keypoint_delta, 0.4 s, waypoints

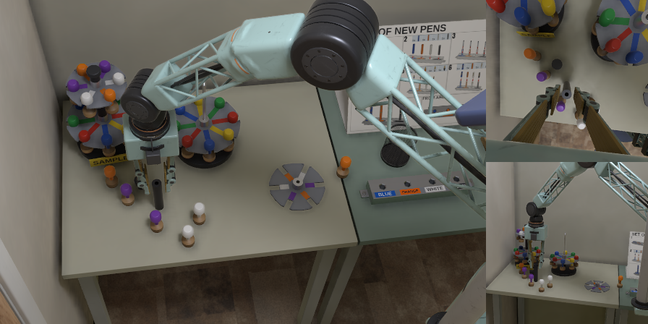R -152 1403 894, 0 100 0, 99 0 15, 38. Camera 2296, 4 82 57, 100 -5 0

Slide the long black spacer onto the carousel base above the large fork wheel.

R500499500517500503482500497
